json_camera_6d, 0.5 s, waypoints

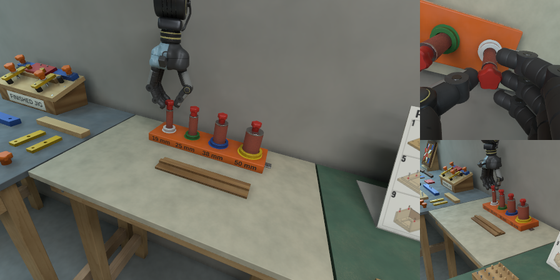R -134 -133 698, -11 86 49, -99 -15 5, 25, tips 0 -25 176, 30 16 177, 0 23 179, -30 17 176. Camera 384, 12 -86 -49
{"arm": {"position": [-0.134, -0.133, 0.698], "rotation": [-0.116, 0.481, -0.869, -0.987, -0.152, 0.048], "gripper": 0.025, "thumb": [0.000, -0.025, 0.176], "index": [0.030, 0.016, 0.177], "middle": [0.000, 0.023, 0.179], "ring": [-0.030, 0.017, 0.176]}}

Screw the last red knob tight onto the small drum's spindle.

{"arm": {"position": [-0.136, -0.133, 0.696], "rotation": [-0.902, 0.120, -0.414, -0.417, -0.489, 0.766], "gripper": 0.010, "thumb": [0.000, -0.015, 0.173], "index": [0.030, 0.013, 0.177], "middle": [0.000, 0.012, 0.176], "ring": [-0.030, 0.015, 0.176]}}
